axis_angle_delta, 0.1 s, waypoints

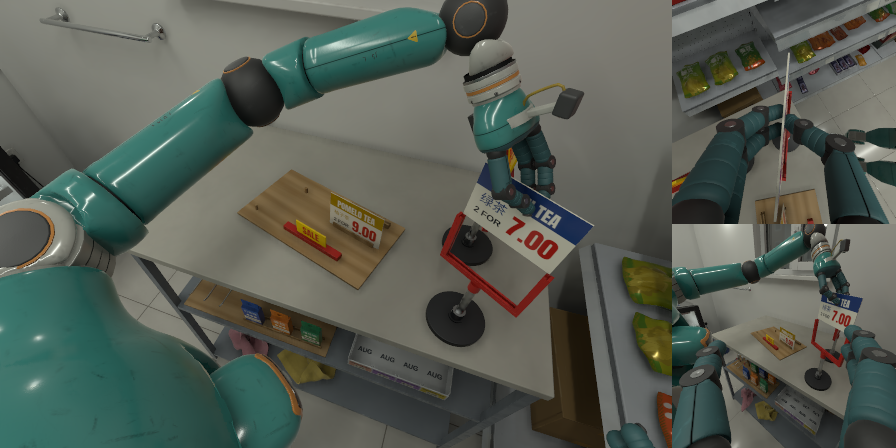R 321 -195 1170, 34 94 -7, 94 -33 8, 126, tips 0 -75 146, 12 74 147, -12 74 147. L 563 -9 1173, 11 -62 -77, -99 -10 -6, 0, tips 0 7 145, 12 -6 146, -12 -6 146. Base. Camera 177 -114 1487, 38 53 -76, 82 -57 1

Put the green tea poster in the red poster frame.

right position: 0.0 -0.1 0.0; rotation: 0.63 -0.77 0.00 0.3
left position: -0.1 0.0 -1.2; rotation: 0.03 -0.08 -1.00 0.4; thumb: 0.0 -2.3 -1.4; index: 0.0 2.0 -1.1; middle: 0.0 1.9 -1.1
base: 0.0 0.0 0.0
